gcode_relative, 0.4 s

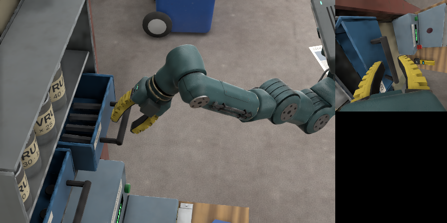R 451 -441 1359, 20 -56 -80, -27 75 -60, 37. Base. Camera 1229 59 2293, -64 -32 -70, -44 90 0

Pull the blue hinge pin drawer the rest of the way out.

G91 G1 X2.8 Y-5.6 Z-8.4 A0.0 B0.0 C0.0 S36.5
